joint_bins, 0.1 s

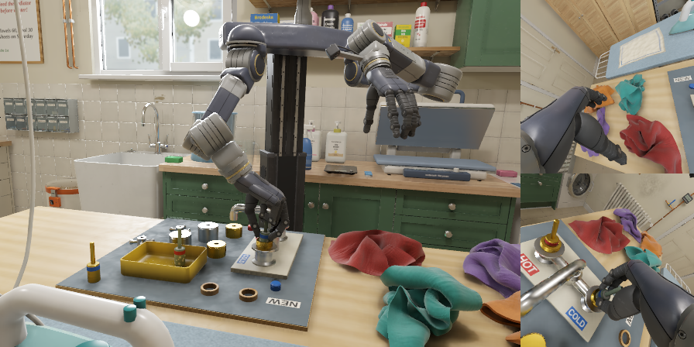R joints 45 45 -46 61 67 -88 -81, 528 -271 88, 0 0 -100, 25 97 0, 13, tips 20 33 124, 25 60 125, 6 60 125, -10 42 56, -22 41 51. L joints 10 82 -73 87 45 -94 68, 546 -17 309, 0 0 -100, -100 0 0, 96, tips 15 12 123, 21 -106 124, 4 -106 125, -13 -107 122, -28 -104 102. Torso joints 721. Base. Camera 1223 -492 352, -94 28 -18, 28 96 3

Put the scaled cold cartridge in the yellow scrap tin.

123 134 127 118 131 121 113 0 128 128 128 128 128 128 128 128 128 128 128 128 128 128 128 128 128 128 128 128 128 128 255 128 128 128 128 128 128 128 128 128 128 128 128 128 128 128 128 128 128 128
